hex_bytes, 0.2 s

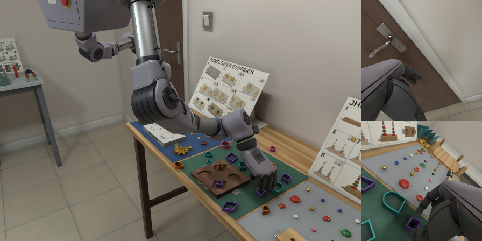R 241 582 691, 0 100 0, 60 0 -80, 16, tips 15 25 124, 22 68 126, 5 43 74, -11 40 66, -27 38 59. L -209 455 1645, 0 100 0, -67 0 -74, 96, tips 15 12 123, 26 -105 124, 5 -106 125, -16 -106 122, -40 -102 103. Base. Camera 614, -1 44 90, 100 3 0

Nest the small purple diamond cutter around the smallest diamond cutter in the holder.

8017FC86A800800800D6B800800800800800800800800800800800800800800800800800800800800800000800800800800800800800800800800800800800800800800800800
